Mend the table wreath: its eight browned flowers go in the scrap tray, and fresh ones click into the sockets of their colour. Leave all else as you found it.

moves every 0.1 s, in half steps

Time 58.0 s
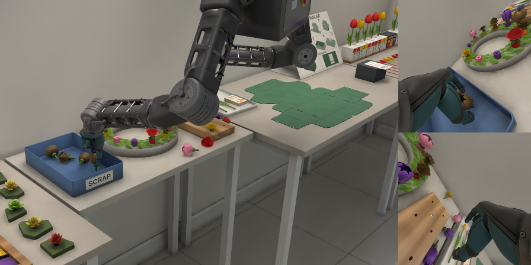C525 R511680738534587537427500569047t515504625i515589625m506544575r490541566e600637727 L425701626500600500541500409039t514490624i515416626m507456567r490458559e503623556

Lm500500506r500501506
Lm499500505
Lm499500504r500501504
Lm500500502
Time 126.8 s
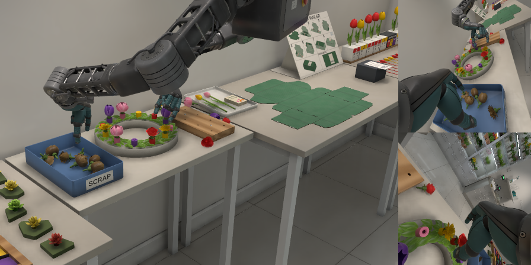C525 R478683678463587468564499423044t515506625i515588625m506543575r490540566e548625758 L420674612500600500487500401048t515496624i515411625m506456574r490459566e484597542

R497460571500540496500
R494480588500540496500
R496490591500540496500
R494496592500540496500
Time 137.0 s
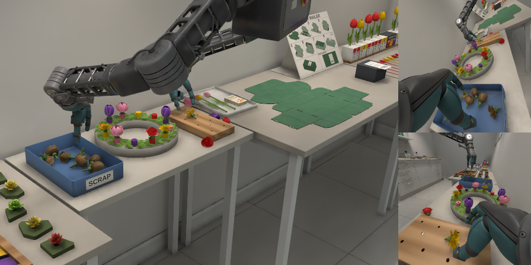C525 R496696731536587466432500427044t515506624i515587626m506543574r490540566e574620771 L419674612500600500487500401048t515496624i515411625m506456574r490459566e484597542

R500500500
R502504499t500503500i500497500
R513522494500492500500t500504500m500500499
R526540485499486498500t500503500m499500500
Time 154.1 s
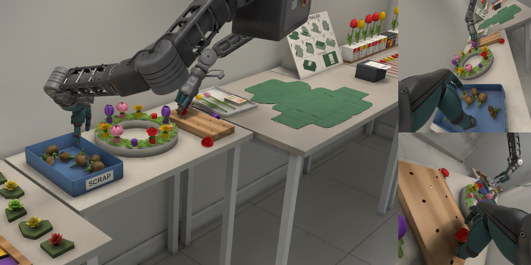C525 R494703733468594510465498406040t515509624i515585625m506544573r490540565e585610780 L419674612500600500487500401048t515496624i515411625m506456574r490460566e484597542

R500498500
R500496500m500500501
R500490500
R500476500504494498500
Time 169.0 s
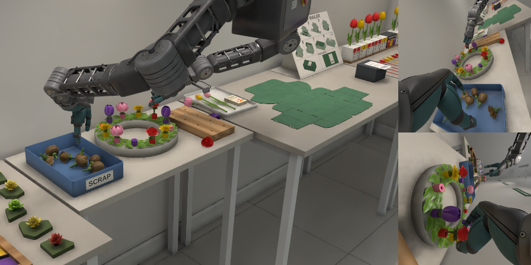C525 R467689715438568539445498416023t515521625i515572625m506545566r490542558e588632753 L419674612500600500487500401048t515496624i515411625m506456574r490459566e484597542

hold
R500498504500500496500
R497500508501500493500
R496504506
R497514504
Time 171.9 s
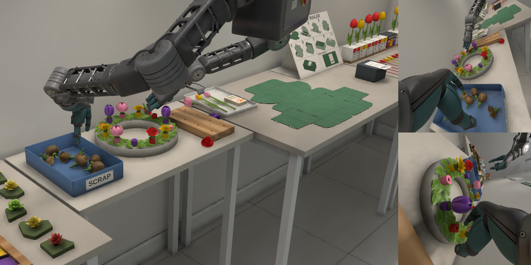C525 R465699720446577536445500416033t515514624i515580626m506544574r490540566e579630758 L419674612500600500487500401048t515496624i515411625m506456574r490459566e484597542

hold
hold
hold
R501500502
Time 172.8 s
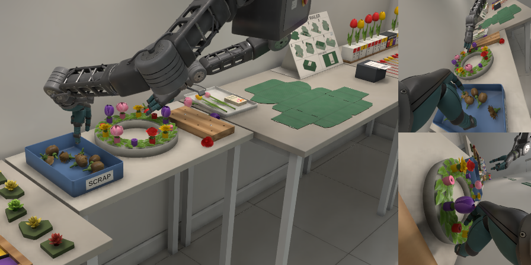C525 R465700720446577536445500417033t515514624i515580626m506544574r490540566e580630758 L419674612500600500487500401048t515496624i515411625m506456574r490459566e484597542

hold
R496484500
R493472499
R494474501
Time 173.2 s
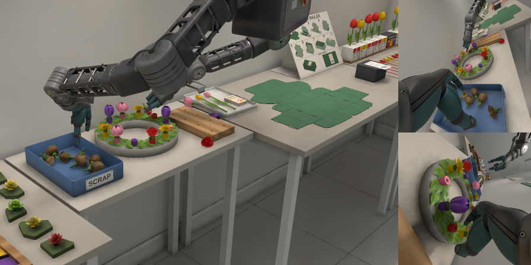C525 R464696720446576536445500416033t515514624i515580626m506544574r490540566e579630759 L419674612500600500487500401048t515496624i515411625m506456574r490460566e484597542

hold
hold
hold
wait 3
R497500499
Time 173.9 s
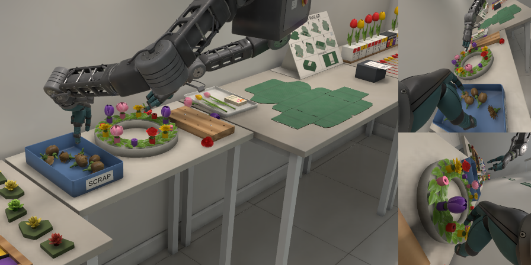C525 R464696720446577536445500416033t515514624i515580626m506544574r490540566e579629759 L419674612500600500487500401048t515496624i515411625m506456574r490460566e484597542

hold
hold
hold
R500472500500502500500t500496500i500504500
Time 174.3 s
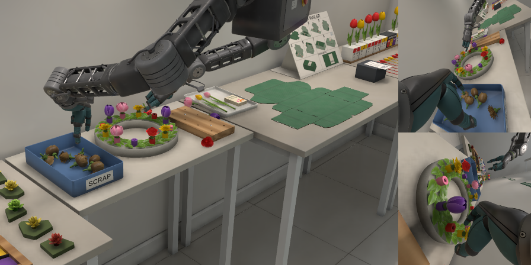C525 R464695720447577536445500417033t515514624i515580626m506544574r490540566e579629759 L419674612500600500487500401048t515496624i515411625m506456574r490459566e484597542

R499446503503504501500
R493452526509514505500t500496500
R488482548516524506500
R485500561521532506500
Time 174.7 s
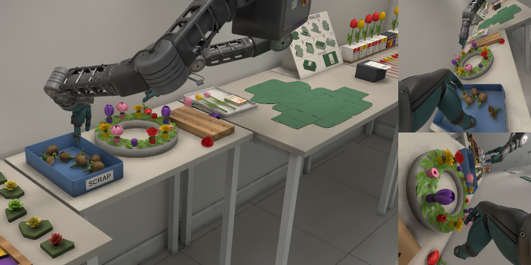C525 R463688726449572547436505424039t515510624i515584626m506544574r490540566e582630757 L420674612500600500487500401048t515496624i515411625m506456574r490460566e484597542

R482504564521532506500
R482516564521532507500
R482528560521532507500
R488548539521532506500
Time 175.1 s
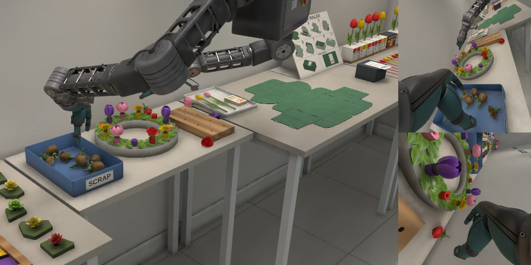C525 R459691740459562567420511441039t515509624i515584626m506544574r490540566e583636745 L420674612500600500487500401048t515496624i515411625m506456574r490460566e484597542

R492556520519528506500
R497542504513518505500
R501518497
hold
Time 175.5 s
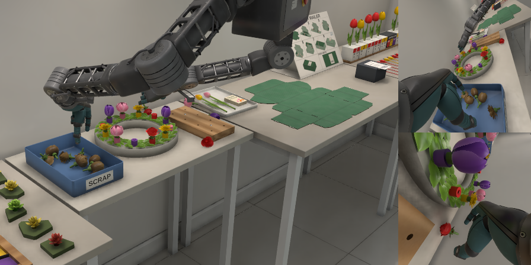C525 R459698742466556576414513451039t515509624i515584626m506544574r490540566e581640731 L419674612500600500487500401048t515496624i515411625m506456574r490459566e484597542

hold
hold
hold
Rt500507500i500495500
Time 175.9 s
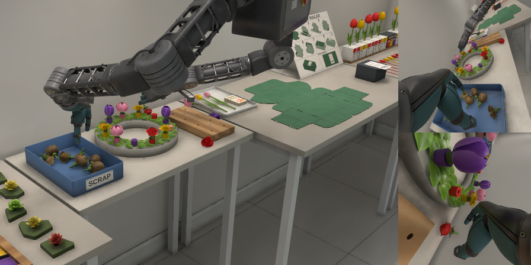C525 R459698742466556576414513451039t515510624i515584626m506544574r490540566e581640731 L419674612500600500487500401048t515496624i515411625m506456574r490459566e484597542

Rt500513500i500489500
Ri500489500
Rt500501500i500498500
Rt500504499i500494499m500500499r500500499
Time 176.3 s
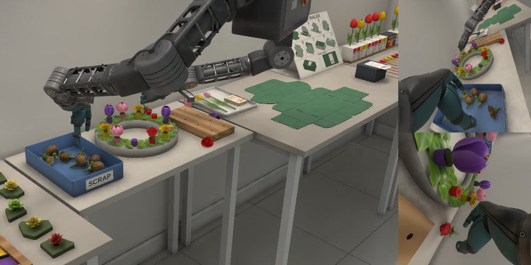C525 R459698741466556576414513451025t515519624i515574626m506544574r490540566e581640731 L419674612500600500487500401048t515496624i515411625m506456574r490460566e484597542

Rt500502500i500496500m500500501r500500501
hold
Rt500499500i499500500m500500501r500500501
Rt500505500i500494499m500500499r500500499
Rt500502500i500499500m500499500r500500499
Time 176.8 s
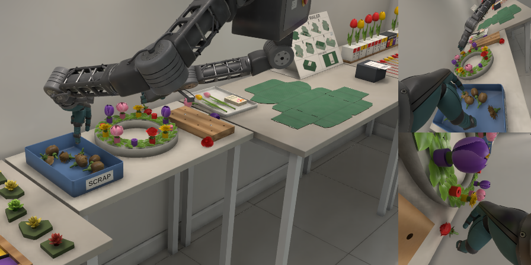C525 R459698742466556576414513451019t515522624i515569625m506544574r490540566e581640731 L419674612500600500487500401048t515496624i515411625m506456574r490460566e484597542

R500502500500498500500t500503499i500496499m500500499
R499506503500486500500t500499500i500502500m500500501
R498510505500472500500
R499510512502466499500t500499501
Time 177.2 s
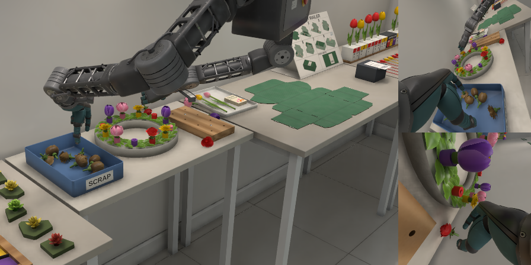C525 R459699741459556572419513443017t515524624i515568625m506544574r490540566e581639736 L419674612500600500487500401048t515496624i515411625m506456574r490460566e484597542

R499514512500466500500
R493526512499478498500
R488538517
R486536513
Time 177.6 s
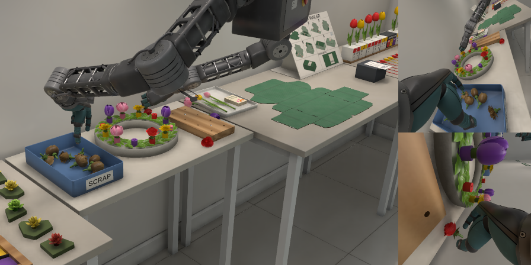C525 R457704744448556565429514431017t515524625i515569625m506544575r490540566e579636745 L420674612500600500487500401048t515496624i515411625m506456574r490459566e484597542

R492530511
R496516506
hold
hold
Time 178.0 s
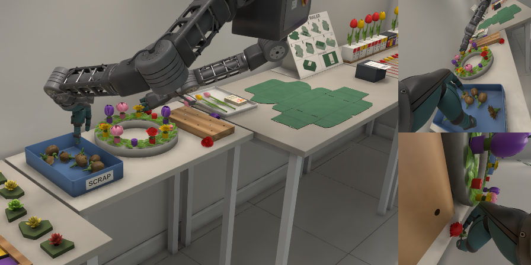C525 R456707745448556565429514431017t515524625i515569625m506544575r490540566e577637744 L419674612500600500487500401048t515496624i515411625m506456574r490459566e484597542

hold
Rt500506500i500496500
hold
Rt500506500
Rt500503500i500496500
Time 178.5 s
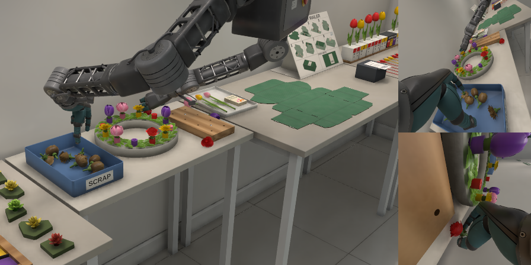C525 R456707745448556565429514431011t515529625i515566625m506544575r490540566e577637744 L419674612500600500487500401048t515496624i515411625m506456574r490459566e484597542

Rt500506498i500495499m500500499
Rt501510497i501491497m500500497r500500497
hold
Rt501508498i501493498m500500497r500500497
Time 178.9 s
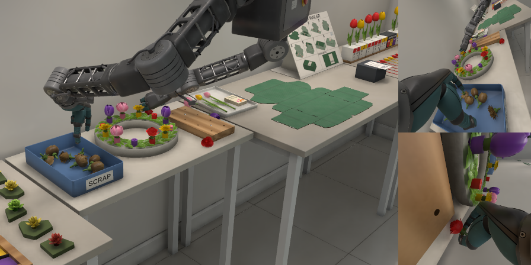C525 R456707745448556565429514431001t515535623i516560623m507544572r490540563e577637744 L419674612500600500487500401048t515496624i515411625m506456574r490459566e484597542

Rm500500497r500500497
Rt500504499m500500497
Rm500500497r500500497
Rt500504499m500500497r500501497
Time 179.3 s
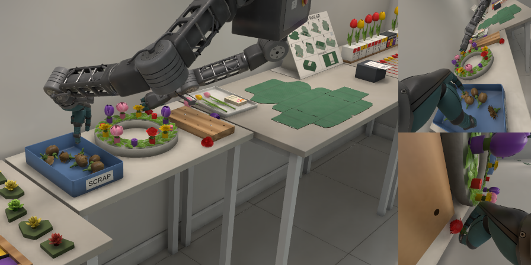C525 R456707745448556565429514431000t515537623i516559624m507544569r490540560e577637744 L419674612500600500487500401048t515496624i515411625m506456574r490459566e484597542

Rm500500497
Rm500500497r500501498
Ri501495499m500500497r500501498
Rm500500497
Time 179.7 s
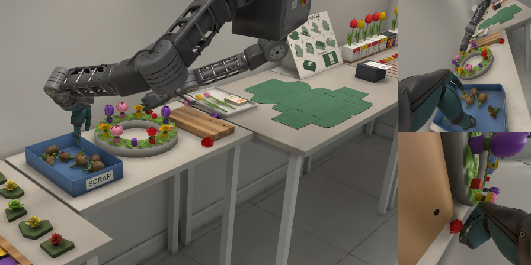C525 R456707745448556565429514431000t515537623i516559624m507544564r490542557e577637744 L419674612500600500487500401048t515496624i515411625m506456574r490460566e484597542

R500494500t501504499m500501498r500501499
R500486500t501505499
R500472500
R498462501
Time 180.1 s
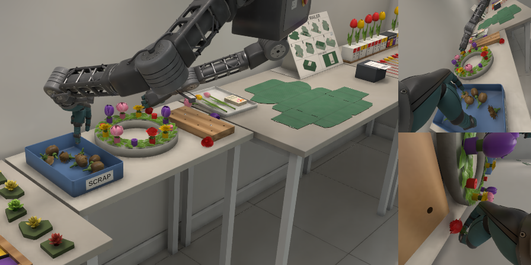C525 R456704745449556565429514431000t516537623i516559624m507545563r490543556e577636746 L419674612500600500487500401048t515496624i515411625m506456574r490459566e484597542

R498454501i500495499
R499454503
R500468500t500505499
Ri501494498
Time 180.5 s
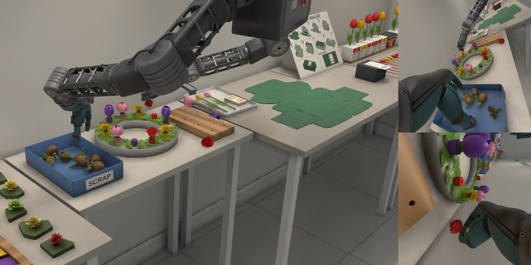C525 R456696746448556565429514431000t516538623i516558624m507545563r490543556e579634751 L419674612500600500487500401048t515496624i515411625m506456574r490459566e484597542

Rt500506498
R500500500i501494498
Rt501506498
hold
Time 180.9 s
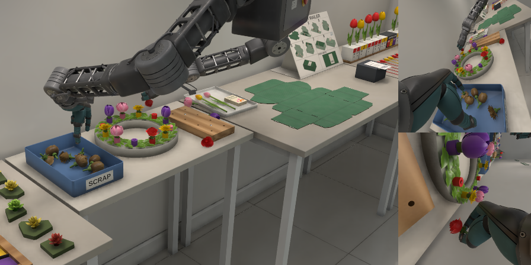C525 R456696745448556565429514431000t515538623i516558624m507545563r490543556e579634751 L419674612500600500487500401048t515496624i515411625m506456574r490460566e484597542

R502498499500498500500
R511496495500490491500
R524492490500480478500
R535492490501476470500t501506498i501493498
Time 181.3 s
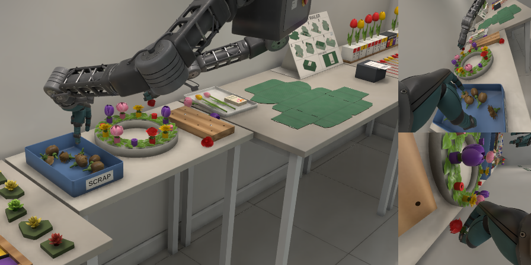C525 R459695744448560561437520425000t516538623i516558624m507545563r490543556e578630758 L419674612500600500487500401048t515496624i515411625m506456574r490460566e484597542

R539496488500474469500t501508497i502491497
R540500482498474470500t501511496i502489496
R539498485500474469500t501512496i502487496
R538496486500474469500t501511496i501490496
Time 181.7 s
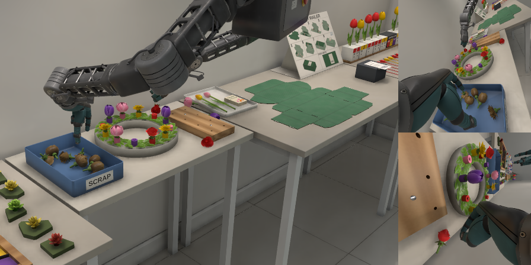C525 R467695740452571552457532416000t516543622i517553623m507545563r490543556e574620772 L419674612500600500487500401048t515496624i515411625m506456574r490460566e484597542

R537496484498474470500t499495503i499505503m499499511r500498510
R537498484498474470500t500497501i500503501
R537498484498474470500t501506498i501494498m500500506r500499505
R537498484500474469500t500501500i500499500m500500503r500500502
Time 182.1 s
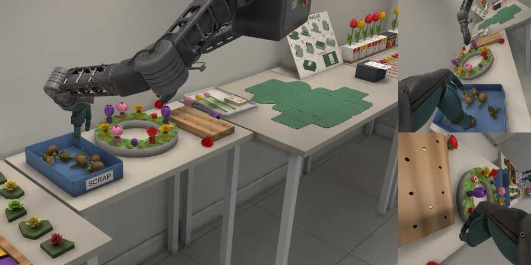C525 R475695737459580543480539410000t516542622i517553624m506544572r490541564e569612778 L419674612500600500487500401048t515496624i515411625m506456574r490459566e484597542

R525498488500482478500t501507498i501493498m500500499r500500499
Rt500500501i500501500m500500497r500500497
R503500496499498498500t499495501i499503501m500500501r500500501
R500500500t500499500i499500500m500500501r500500501
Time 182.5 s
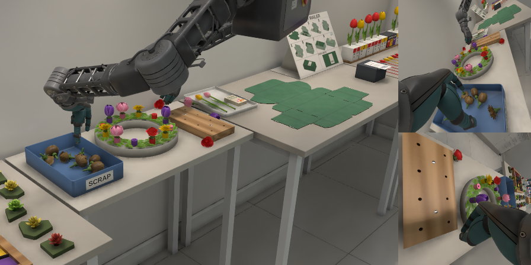C525 R478695735462583541489540409000t515540624i516556625m506543572r490540564e567610780 L419674612500600500487500401048t515496624i515411625m506456574r490459566e484597542

Rt500504499i500496499m500500501r500500501
R500500500502498499500t501509497i501492497m500500498r500500498
R498504505507488492500t500499500i500501500m500500499r500500499
R496506511512478483500t500482502i499517502m500500501r500500501
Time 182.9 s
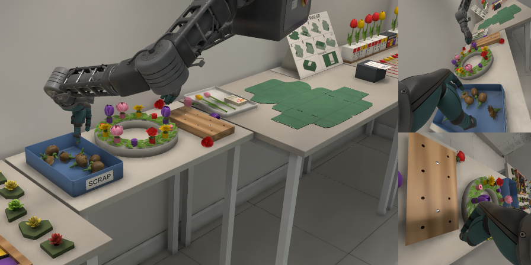C525 R478696736463583542495543410000t515541623i516555624m506544572r490541563e566610780 L420674612500600500487500401048t515496624i515411625m506456574r490460566e484597542

R493504517514472480500t500471502i499527502m500500502r500500503
R494502519514470480500t500474501i499524501m500500502
R494502521516470479500
R493502521516470479500m500500501
